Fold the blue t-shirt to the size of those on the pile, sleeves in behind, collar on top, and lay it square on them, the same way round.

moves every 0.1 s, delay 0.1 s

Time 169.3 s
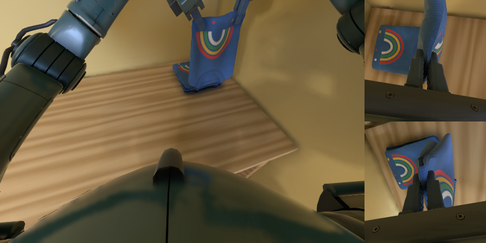C551 R546539385499597524532523408007e578517310 L516541373551578537531523408007e440535308 E496552

R497517508501501500500 L496517508502500500500
R496516511503501501500 L496515511504500501500
R495514513504500502500 L495515513504500501500
R495513514504500502500 L496513514504500501500
R495513515504500501500 L495513515504500501500
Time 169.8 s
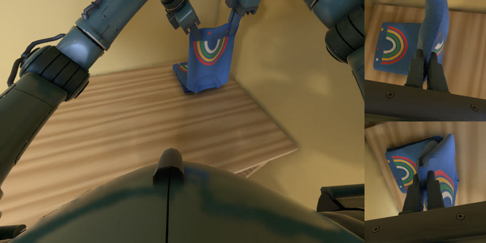C551 R544547390497596528531527409007e577521312 L514549378550577540531527409007e439539308 E496552

R494513515505500501500 L495513515504500502500
R494514514505500502500 L495513515505500502500
R495513514505500502500 L495513514505500502500
R495513514505501502500 L495514514505500502500
R495514514505501502500 L495514514505500501500
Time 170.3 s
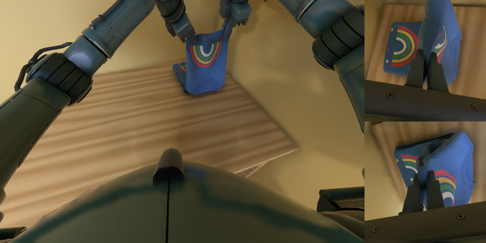C551 R542554398495593536531536412007e575526313 L511556386547575546530536412007e439542308 E496552

R496513514505500502500 L496513514505500501500
R496513514505500502500 L495513514505500502500
R495512512505500502500 L496512512505500502500
R495511511505500502500 L496511511505500501500
R497509509 L496508509504500501500
